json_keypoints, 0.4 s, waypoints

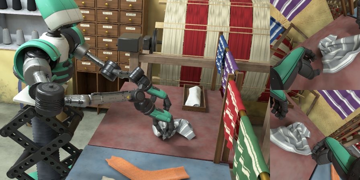R 609 -265 867, 12 3 -99, 96 24 13, 0, tips 16 42 122, 21 57 125, 4 57 124, -13 53 122, -28 55 109. L 593 -61 863, 10 2 -99, -99 -11 -10, 37, tips 15 -21 124, 21 -73 125, 4 -73 126, -12 -72 122, -28 -73 110. Base. Camera 563 -1357 1513, -7 92 -39, 100 9 3
{"right": {"points": [594.1, -269.1, 985.7, 599.1, -267.8, 865.4, 618.4, -263.1, 867.9], "thumb": [15.5, 42.5, 122.1], "index": [20.8, 56.8, 125.1], "middle": [3.7, 56.8, 124.2], "ring": [-12.6, 53.2, 121.7], "little": [-27.5, 55.1, 109.4]}, "left": {"points": [581.0, -63.5, 982.7, 565.2, -63.9, 860.5, 621.1, -57.5, 866.3], "thumb": [15.0, -21.4, 124.4], "index": [21.0, -73.5, 125.4], "middle": [4.3, -72.5, 125.5], "ring": [-12.5, -71.9, 122.0], "little": [-28.4, -72.7, 109.7]}, "base": [0.0, 0.0, 0.000]}

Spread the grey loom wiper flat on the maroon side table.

{"right": {"points": [594.1, -269.0, 985.7, 599.1, -267.8, 865.4, 618.3, -263.0, 867.9], "thumb": [15.9, 47.3, 120.3], "index": [20.6, 52.3, 123.7], "middle": [3.7, 56.8, 123.8], "ring": [-12.6, 53.6, 121.7], "little": [-27.4, 55.5, 109.4]}, "left": {"points": [575.0, -72.1, 981.6, 554.7, -69.1, 859.7, 614.1, -74.8, 864.3], "thumb": [14.8, -18.9, 124.0], "index": [20.9, -73.8, 125.1], "middle": [4.5, -74.8, 125.1], "ring": [-12.7, -75.2, 121.2], "little": [-27.7, -77.2, 108.9]}, "base": [0.1, -0.1, 0.000]}
